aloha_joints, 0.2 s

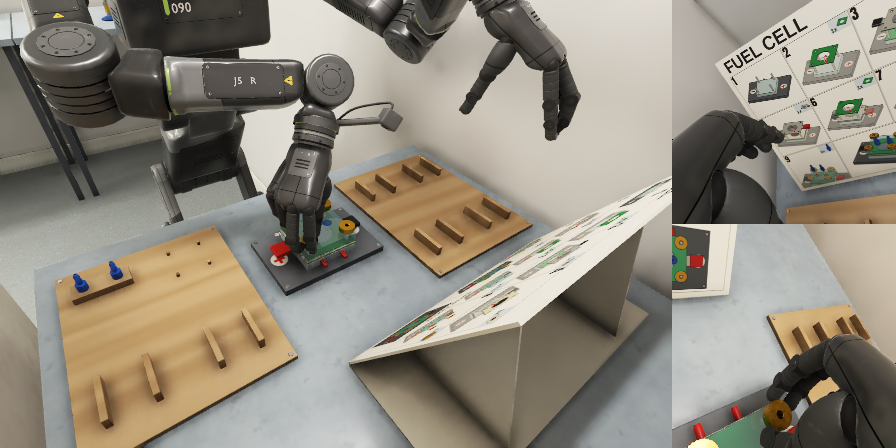R joints 73 7 -88 78 41 -106 120, 519 -33 61, 0 1 -100, 61 -80 0, 21, tips 15 28 125, 25 63 126, 6 64 126, -10 42 56, -22 42 51. L joints 66 23 -37 82 25 -100 44, 618 226 234, 0 -1 -100, -94 -33 0, 96, tips 15 12 123, 21 -106 124, 4 -106 125, -13 -107 122, -28 -105 102. Torso joints 356. Base. Camera 889 -249 446, -63 45 -64, 56 83 3
[1.155, 0.409, -0.644, 1.424, 0.443, -1.747, 0.767, 1.00, 0.015, 0.012, 0.123, 0.021, -0.106, 0.124, 0.004, -0.106, 0.125, -0.013, -0.107, 0.122, -0.028, -0.105, 0.102, 1.271, 0.115, -1.527, 1.355, 0.721, -1.856, 2.099, 0.22, 0.015, 0.028, 0.125, 0.025, 0.063, 0.126, 0.006, 0.064, 0.126, -0.010, 0.042, 0.056, -0.022, 0.042, 0.051, 0.356, 0.000, 0.000, 0.000]

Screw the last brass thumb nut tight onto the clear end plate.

[1.155, 0.409, -0.644, 1.424, 0.443, -1.747, 0.767, 1.00, 0.015, 0.012, 0.123, 0.021, -0.106, 0.124, 0.004, -0.106, 0.125, -0.013, -0.106, 0.122, -0.028, -0.105, 0.102, 1.307, 0.282, -1.601, 1.587, 0.671, -1.573, 1.752, 0.26, 0.015, 0.025, 0.124, 0.025, 0.065, 0.125, 0.006, 0.066, 0.125, -0.010, 0.042, 0.057, -0.021, 0.041, 0.052, 0.356, 0.000, 0.000, 0.000]
